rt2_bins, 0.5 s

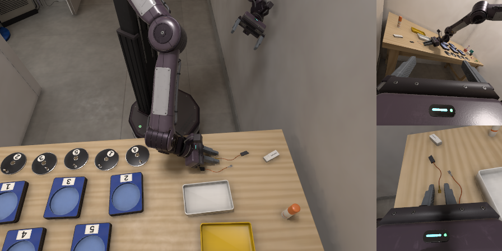R 558 -391 835, 69 44 -57, 54 -84 0, 22. L 430 89 998, 10 -99 -7, -90 -12 41, 110. Camera 671 -764 1621, -29 47 -84, 85 52 0

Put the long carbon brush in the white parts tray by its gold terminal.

0 128 128 131 128 128 128 203 128 128 128 128 128 128 0
